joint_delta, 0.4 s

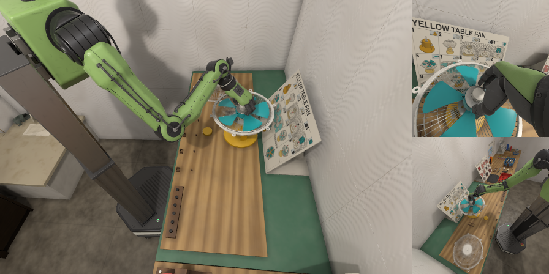R joints 9 31 104 -96 87, 491 -403 222, 23 11 -97, 14 -99 -8, 52, tips 12 13 124, 21 79 126, 4 79 125, -12 77 121. Torso joints 929. Base. Camera -77 -792 887, 40 47 -79, 70 -71 -7

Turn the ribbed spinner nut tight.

R503501504493498501t502500500i500501500m500502500r500504500 B500500500
